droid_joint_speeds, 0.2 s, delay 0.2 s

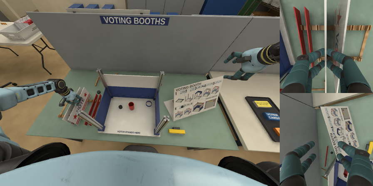R joints 113 89 -97 119 -101 79 32, 488 -396 479, 52 -7 -85, -85 0 -52, 56, tips 19 -37 131, 19 36 131, -19 36 131, -19 -36 131. L joints 77 68 -117 68 101 -52 -92, 433 518 132, -1 0 -100, 0 100 0, 0, tips 19 5 130, 19 -8 130, -19 -8 131, -19 5 130. Torso joints 810. Base. Camera 124 5 778, 55 4 -83, 7 -100 0

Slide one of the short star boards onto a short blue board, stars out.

[0.00, 0.01, 0.00, 0.01, 0.00, 0.00, 0.00, 0.49, 0.000, 0.000, 0.000, 0.000, 0.000, 0.000, 0.000, 0.000, 0.000, 0.000, 0.000, 0.000, 0.39, 0.35, 0.10, 0.44, -0.27, -0.42, 0.16, 1.00, 0.000, 0.000, 0.000, 0.000, 0.000, 0.000, 0.000, 0.000, 0.000, 0.000, 0.000, 0.000, 0.000, 0.000, 0.000, 0.00]
